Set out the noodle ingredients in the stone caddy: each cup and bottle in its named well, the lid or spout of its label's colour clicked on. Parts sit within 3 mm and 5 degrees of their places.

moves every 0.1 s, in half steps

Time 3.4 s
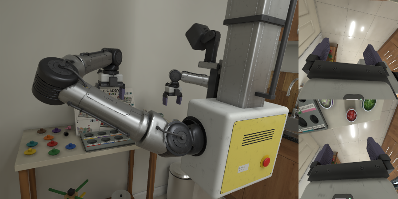C514 R540573545500600500589500546094e620537536 L459549458500600500588500547094e437519381

hold
R500498500 L500498500
R500492500e500492500 L500492500e500492500
R500482500e500482500 L500482500e500482500
R500474500e500472500 L500474500e500472500
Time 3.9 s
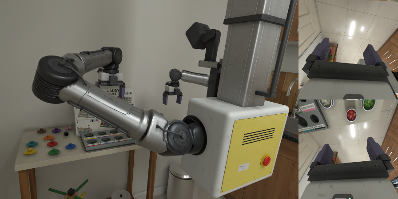C514 R540571545500600500589500547094e620536536 L459547458500600500588500547094e437517381

R500466500e500466500 L500468500e500466500
R500458500e500460500 L500460500e500460500
R500452500e500454500 L500452500e500456500
R500446500e498450499 L500444500e502452501
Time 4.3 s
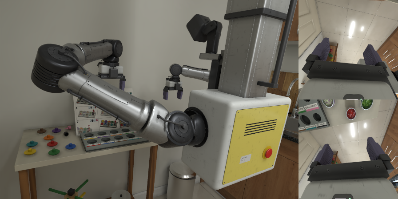C514 R540563545500600500589500547094e620528536 L459539458500600500588500547094e437509381

R500448500e498452499 L500446500e502452501
R500452500e500456500 L500454500e500454500
R500456500e500456500 L500456500e500454500
R500456500e500454500 L500456500e500456500
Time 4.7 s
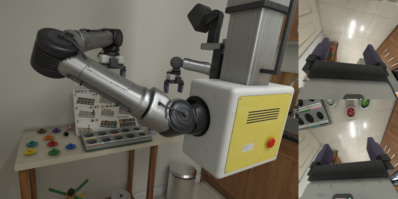C514 R540552545500600500589500547094e620518536 L459529458500600500588500547094e437499381

R499458502e500456500 L500456500e500458500
R500458500e500458500 L500458500e500458500
R500458500e500458500 L500458500e500458500
R500458500e500458500 L500460500e500458500
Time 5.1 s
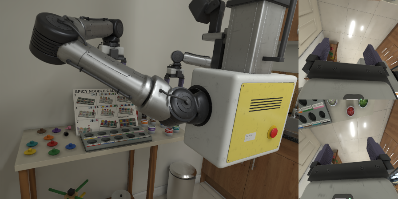C514 R540543545500600500589500547094e620509536 L459519458500600500588500547094e437490381

R500460500e500460500 L500460500e500458500
R500458500e500458500 L500456500e500458500
R500458500e500458500 L500456500e500458500
R500458500e500458500 L500458500e500458500
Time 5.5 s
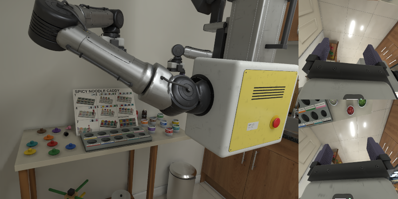C514 R540536545500600500589500546094e620500536 L459512458500600500588500547094e437482381

R500460500e500460500 L500460500e500458500
R500460500e500458500 L500460500e500458500
R500456500e500458500 L500458500e500458500
R500456500e500458500 L500458500e500458500
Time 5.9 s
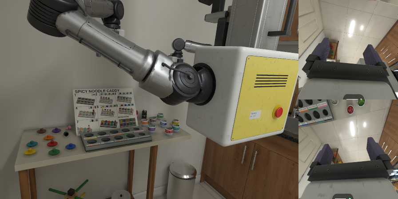C514 R540526545500600500589500547094e620492536 L459502458500600500588500547094e437473381

R500460500e500460500 L500460500e500460500
R500464500e500460500 L500462500e500460500
R500460500e500460500 L500460500e500460500
R500458500e500458500 L500458500e500458500
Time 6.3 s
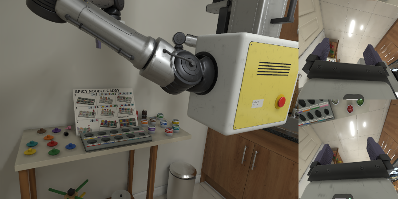C514 R540518545500600500589500547094e620483536 L459494458500600500588500547094e437465381

R500458500e500458500 L500458500e500458500
R500458500e500458500 L500458500e500458500
R500458500e500458500 L500458500e500458500
R500456500e500458500 L500458500e500458500
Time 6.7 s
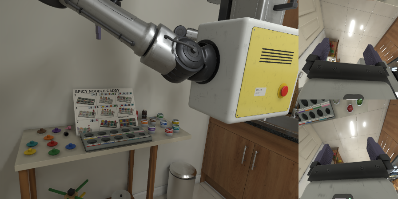C514 R540509545500600500589500547094e620475536 L459485458500600500588500547094e437456381

R500458500e500458500 L500458500e500458500
R500460500e500458500 L500458500e500458500
R500462500e500460500 L500462500e499460502
R500468500e502462501 L500468500e497462500
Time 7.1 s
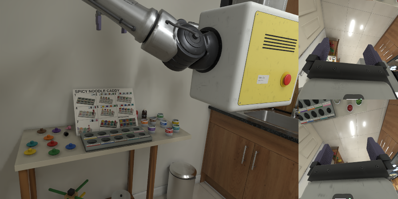C514 R540501545500600500589500547094e620466536 L459477458500600500588500547094e437447381

R500476500e502470501 L500478500e498470499
R500486500e502482501 L500486500e500480500
hold
hold
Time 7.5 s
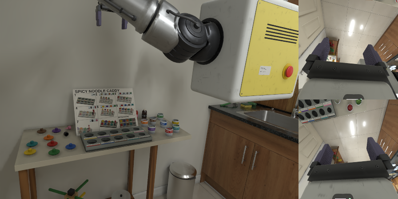C514 R540497545500600500589500546094e620462536 L459474458500600500588500547094e437443380

hold
hold
R528498485 L486502530500506500500
R558498468500498500500 L471512557500512500500
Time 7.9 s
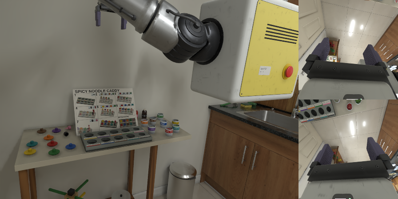C514 R543497543500600500588500547094e622462536 L456474461500600500590500544094e437443382

R587498455 L468542570500518500500
R596500447500498500500 L469570565500520500500
R602500442 L474592554500522500500e490522544
R603500442498498499500 L480604543502522501500e489526535
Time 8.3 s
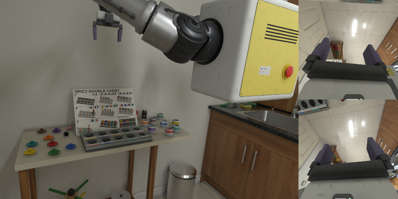C514 R560497534500600501588500548094e641463535 L451486473500600499594500533094e436445393

R603500442498498499500 L484610531502522501500e486536530
R603504442498498499500 L488614524500522500500e480556527
R597522445498498499500 L492614519500522500500e481558523
R588546451 L493614515500520500500
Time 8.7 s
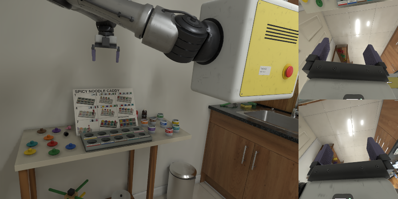C514 R581499523500600501587500549094e661466529 L448509478500600499598500518094e432455399

R570574459498498499500 L494612511502520501500
R553592471e562544476 L494614511502522501500
R538606479500496500500e543544479 L495614509500522500500e488560521
R530610483 L496614507500522500500e491562524
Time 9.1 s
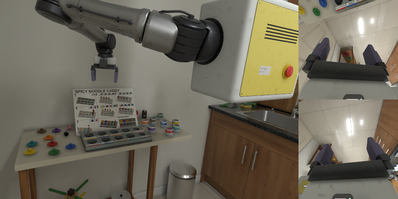C514 R593520516500600501586500551094e674475524 L447536481500600499600500501094e430465404

R521612487 L499614504501520498500e495554525
R516612490497498500500 L499612504501522498500e498544524
R514614493 L497612503500522500500e502546533
R512614495500498500500 L499610502502520501500
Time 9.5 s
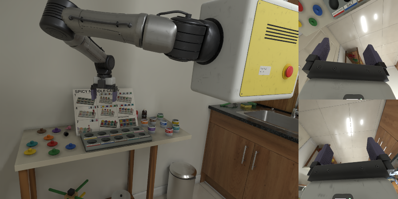C514 R597543514500600500585500552094e677485523 L447560481500600499599500485094e429476409

R509614495 L500598500502516501500e500560518
R505614497500498500500 L500576500500510500500
R504614498500496500500 L500544500500504500500
R503610500 L499514502
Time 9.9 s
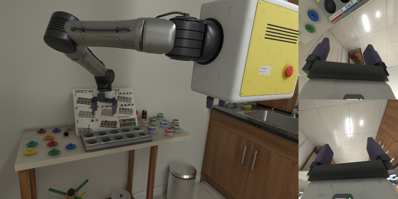C514 R598567513500600500584500554094e676495523 L447573481500600500598500479094e430485413

R501596498e482538506
R501576498
R500542500
R500516500
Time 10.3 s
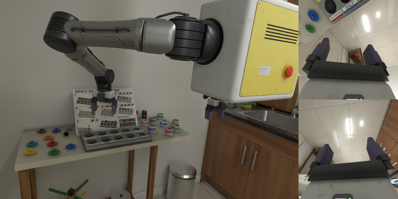C514 R598580513500600500584500554094e672502524 L447573481500600500598500479094e430486413

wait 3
R500498500
hold
R500498500
R500498500
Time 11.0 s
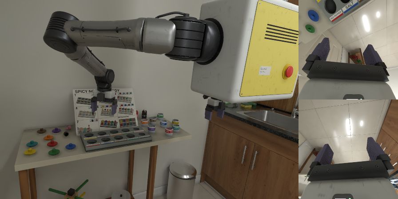C514 R598580513500600500584500554094e672502524 L447573481500600500598500479094e430485413

hold
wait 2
B506500506
B516500517
B529500531
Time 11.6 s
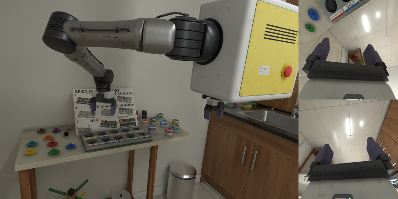C514 R596580515500600500583500555094e669502528 L445573480500600500598500481094e428486412

B541499542
B551497552
B559495560
B564493566
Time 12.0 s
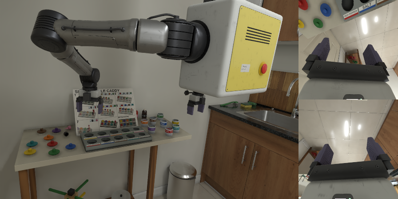C514 R575580532500600500576500565094e643502557 L430573480500600500600500493094e421485409

B567490570
B567486570
B564482568
B559481563
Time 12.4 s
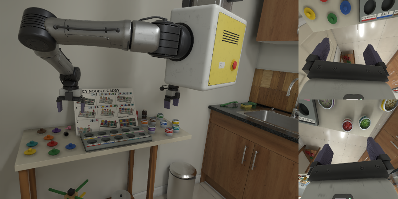C514 R537580558500600500560500580094e603502594 L406573475500600500599500515094e414485405

B551481556
B542482548
B531485537
B521490525
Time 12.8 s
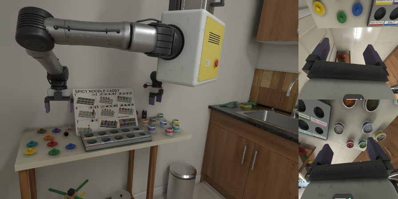C514 R513580572500600500548500588094e573502617 L395573472500600500596500529094e413486403

B510495512
hold
hold
hold
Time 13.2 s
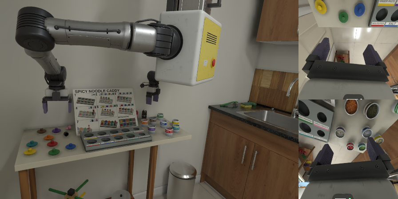C514 R509580574500600500546500589094e569502620 L394573471500600500595500531094e413485403

hold
hold
hold
hold
E498506
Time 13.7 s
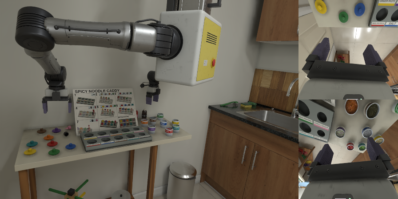C514 R510580574500600500546500589094e569502620 L394573471500600500595500531094e413485403

E489527
E476557
E465583
E462591
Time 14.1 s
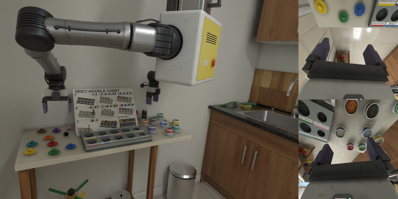C514 R509580574500600500546500589094e569502620 L394573471500600500595500531094e413485403

E469575
hold
hold
hold
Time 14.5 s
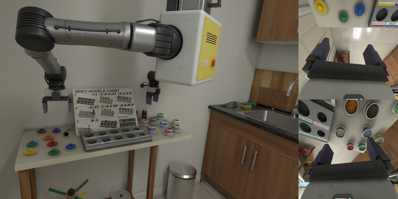C514 R509580574500600500546500589094e569502620 L394573471500600500595500531094e413485403

hold
hold
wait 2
B502499500
B511494501
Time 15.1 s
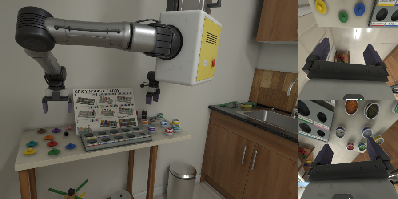C514 R509580574500600500546500589094e568502620 L394573471500600500595500531094e413485403

B521488501
B524486502
B516490501
hold
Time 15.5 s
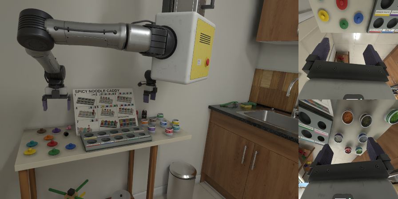C514 R504580583500600500546500589094e564502629 L389572479500600500595500531094e409485411

hold
hold
hold
hold
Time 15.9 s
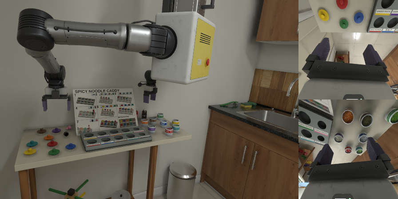C514 R505580582500600500546500589094e564502628 L390573478500600500595500531094e410485410

hold
hold
hold
Re500500500 Le502516492
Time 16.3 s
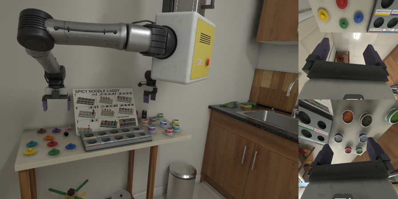C514 R505580582500600500546500589094e564502628 L390573478500600500595500531094e410485411

Le505536485
Le511552475
Le512554477
Le512550481
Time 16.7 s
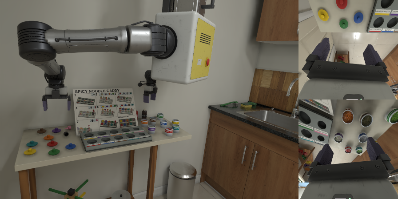C514 R505580582500600500546500589094e564501628 L390573478500600500595500531094e411494406

Le513552483
Le516554484
Le514550489
Le515550491
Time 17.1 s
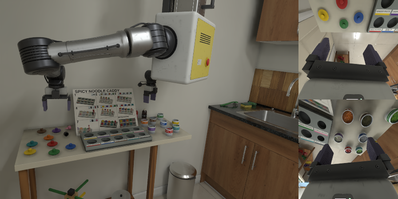C514 R505580582500600500546500589094e564502628 L390573478500600500595500531094e414505403

Le517550493
Le519554496
Le520552498
Le519552500
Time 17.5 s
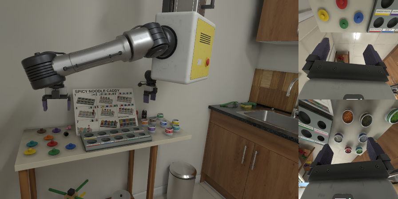C514 R505580582500600500546500589094e564502628 L390573478500600500595500531094e418515402

Le521554504
Le523556507
Le526556508
Le526558513
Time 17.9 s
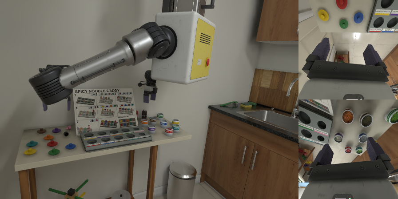C514 R505580582500600500546500589094e564502628 L390573478500600500595500531094e423527404

Le528560516
Le531560521
Le533558525
Le534558531
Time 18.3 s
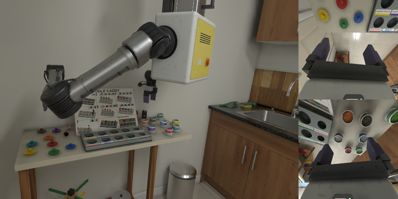C514 R505580582500600500546500589094e564502628 L390573478500600500595500531094e429539408

Le535558535
Le531550533
hold
hold
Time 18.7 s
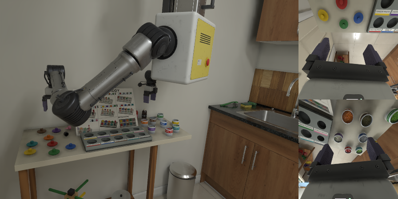C514 R505580582500600500546500589094e564502628 L390573478500600500595500531094e434548413

hold
R527500507500506500474
R558500515500514500500
R587500521500520500500
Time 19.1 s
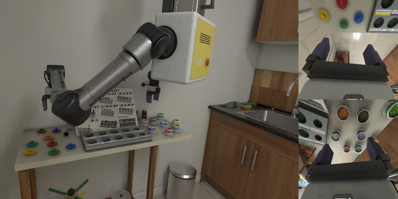C514 R512580584500600500551500586094e570501628 L390573478500600500595500531094e434548413

R595500523500522500500
R601500526500524500500
R603502525500524500500
R603506525500524500500
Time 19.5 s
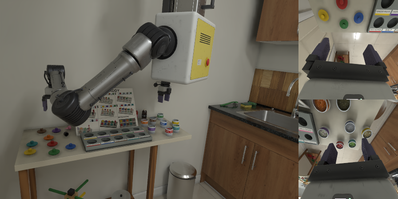C514 R530580589500600500563500577068e594496624 L390573478500600500595500531094e434548413

R600510524500524500500
R593528524500524500500
R585550522500524500500
R567572519500524500500
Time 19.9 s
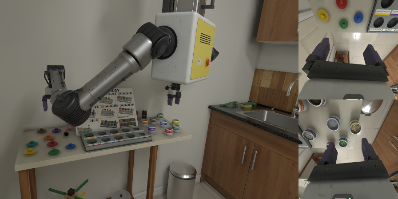C514 R550586594500600500576500565068e610489616 L390573478500600500595500531094e434548413

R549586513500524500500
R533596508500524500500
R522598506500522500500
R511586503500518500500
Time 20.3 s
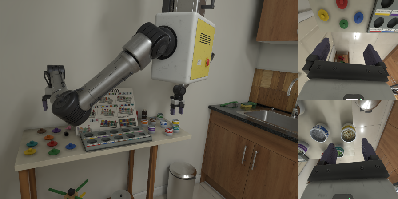C514 R558607596499600500586501550068e604495619 L390573478500600500595500531094e434548413

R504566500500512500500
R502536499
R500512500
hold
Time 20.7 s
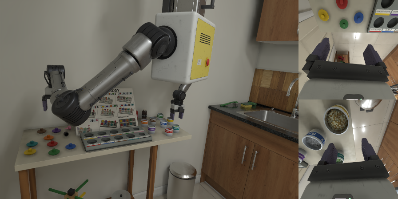C514 R559614596499600500588501547068e599501621 L390573478500600500595500531094e434548413

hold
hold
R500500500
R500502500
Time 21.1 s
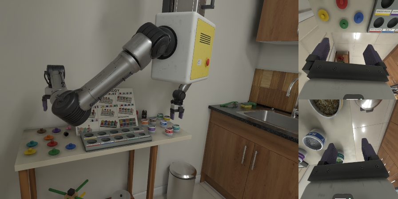C514 R558614596499600500588501547068e599501621 L390573478500600500595500531094e434548413

hold
hold
hold
R484498521
R464496542501502497500
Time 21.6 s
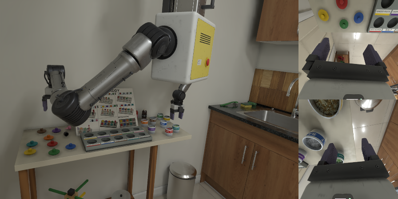C514 R558614596499600500588501547068e599501621 L390573478500600500595500531094e434548413

R444496563
R440500571
R446500567
R458500550
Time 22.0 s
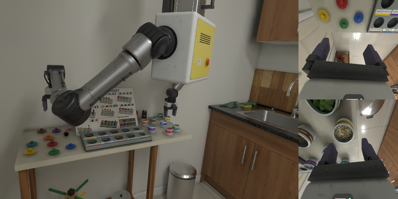C514 R547614609501600500589499546068e593502623 L390573478500600500595500531094e434548413

R475500529e481500507
Re489498504
hold
R502500499
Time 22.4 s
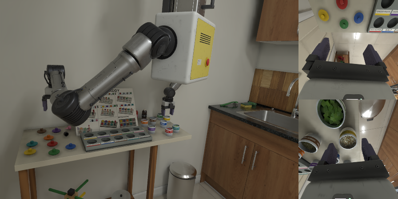C514 R543614614501600500589499546068e590502624 L390573479500600500595500531094e434548413

R500502500
R500514500
R500530500
R500538500499498503500
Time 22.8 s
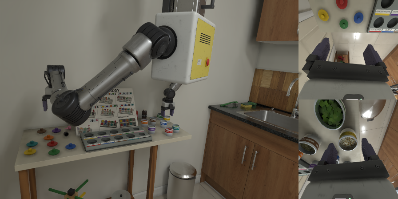C514 R543617614501600500589499546068e589504624 L390573479500600500595500531094e434548413

R500538500501498502481
R502528499500500500500
R499516498
hold
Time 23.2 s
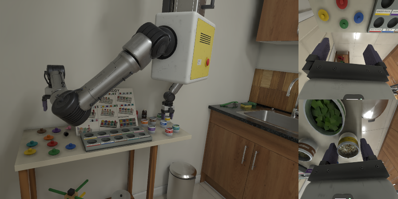C514 R543623614500600500588500547057e586507624 L390573478500600500595500531094e434548413

hold
R500500500500500500496
R500500500
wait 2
R496470498 L472500491503498501460e486482492
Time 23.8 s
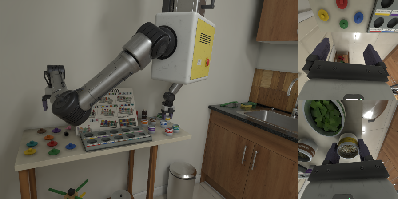C514 R543622614500600500588500547051e586507624 L390573478500600500595500531094e434548413

R490438492 L443500482504496502460e470458481
R472418480 L416504475506494503460e464450482
R452420466 L406512474508492502500
R434438451 L409534475508492502500
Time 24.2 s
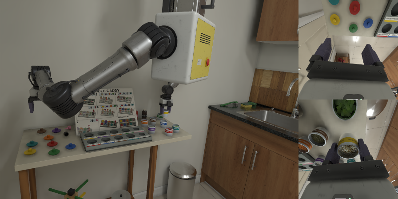C514 R536606609500600500588500547051e590501624 L373575473499600505593499536081e428540411

R421460442 L421556480508492505460
R412482434e420526515 L439580483508492505460
R409494433 L452592486508492505500e511524531
R409498433 L467602492508492505500
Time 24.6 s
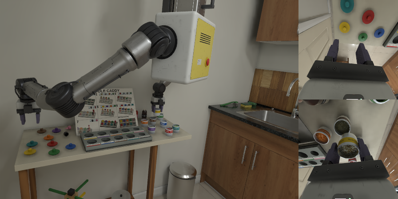C514 R518603595500600500588500547051e577505627 L360591470496599510591500541045e428541416

R412500434 L479606496508492505500
R414500433 L487606498508492505500
R409500433 L490604499508492505500
R410500435e395532483 L494590501505494504500
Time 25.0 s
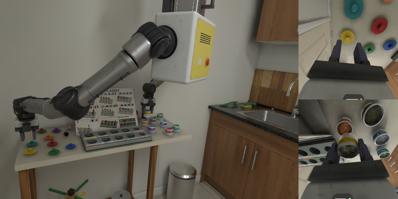C514 R503603583500600500588500547051e558513625 L358610469493599514589500545036e430546424

R412500434 L498572501
R409500433 L501540502501498502500
R411500432 L500514500
R411500432e402524460
